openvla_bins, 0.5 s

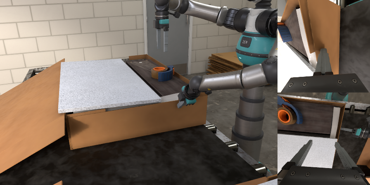R 117 -222 1189, 4 93 36, 28 33 -90, 80. L 199 63 1157, -17 42 89, 23 90 -38, 0. Camera 647, -4 -93 -36

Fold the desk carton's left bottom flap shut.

131 131 141 130 161 141 244 140 130 85 113 130 124 45
